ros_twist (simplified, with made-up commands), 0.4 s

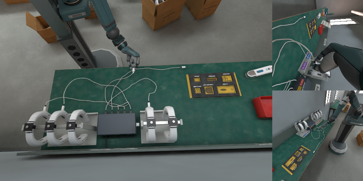R 324 -538 202, -19 -68 -71, 92 -37 10, 2, tips 13 35 124, 16 58 125, 7 45 65. Base. Camera 251 -962 989, 6 33 -94, 96 -26 -3

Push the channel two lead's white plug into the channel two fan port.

twist: {linear: {x: 0.000, y: 0.000, z: 0.000}, angular: {x: 0.00, y: 0.00, z: 0.00}}
gripper: {position: 0.000}
thumb: {thumb_x: 0.000, thumb_y: 0.000, thumb_z: 0.000}
index: {index_x: 0.000, index_y: 0.000, index_z: 0.000}
middle: {middle_x: 0.000, middle_y: 0.000, middle_z: 0.000}
cmd_vel: {linear: {x: -0.282, y: 0.001}, angular: {z: -0.014}}
